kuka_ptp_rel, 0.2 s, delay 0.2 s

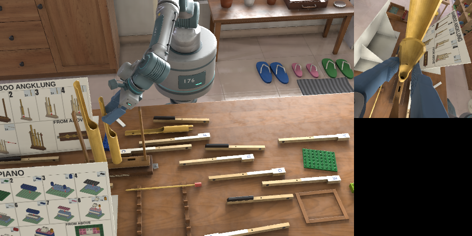R joints 24 44 57 -44 75 -91, 619 -448 1053, -16 -66 -74, -97 23 1, 32. Torso joints 82. Base. Camera 1542 -446 1959, -66 17 -73, 26 96 -1

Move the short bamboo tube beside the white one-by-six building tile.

PTP_REL {A1 -0.05, A2 -0.21, A3 0.29, A4 -0.02, A5 -0.02, A6 0.10}
GRIP(43.0)
